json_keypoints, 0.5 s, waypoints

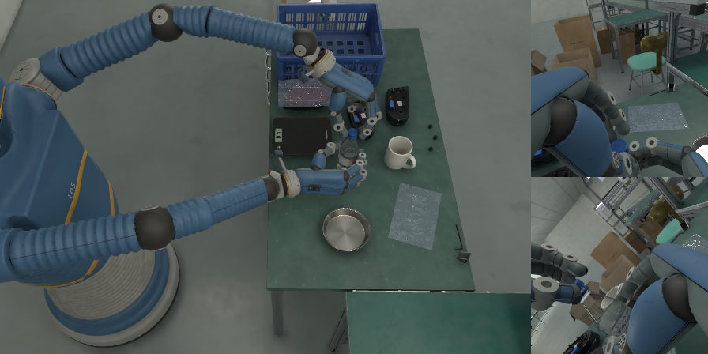R 1007 187 857, 53 83 -19, 84 -54 1, 52, tips 27 36 197, 37 114 200, 8 114 199, -22 113 193. L 1009 192 966, 7 -39 -92, -100 3 -8, 31, tips 27 -47 198, 42 -104 200, 11 -104 199, -18 -65 106. Camera 797 -664 2124, -4 51 -86, 100 2 -4
{"right": {"points": [943.3, 87.2, 879.3, 976.1, 205.9, 856.2, 1037.3, 167.1, 857.0], "thumb": [27.0, 35.8, 197.3], "index": [37.1, 114.0, 199.6], "middle": [7.6, 114.2, 198.9], "ring": [-21.6, 112.9, 193.3]}, "left": {"points": [1000.8, 238.5, 1076.4, 983.6, 192.5, 964.0, 1034.4, 191.3, 968.3], "thumb": [26.7, -46.8, 197.6], "index": [41.7, -103.8, 199.6], "middle": [11.2, -103.6, 199.3], "ring": [-18.4, -64.8, 105.8]}}

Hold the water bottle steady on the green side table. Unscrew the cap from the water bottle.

{"right": {"points": [943.1, 87.7, 876.3, 981.8, 202.6, 853.1, 1030.6, 171.7, 853.6], "thumb": [26.7, 70.1, 188.3], "index": [37.0, 93.5, 194.6], "middle": [7.1, 104.0, 196.0], "ring": [-21.3, 108.0, 192.2]}, "left": {"points": [998.6, 243.2, 1072.7, 986.1, 194.3, 961.5, 1031.9, 194.2, 965.9], "thumb": [26.8, -45.2, 197.7], "index": [41.7, -94.5, 199.6], "middle": [11.2, -101.0, 199.7], "ring": [-18.4, -64.8, 106.3]}}
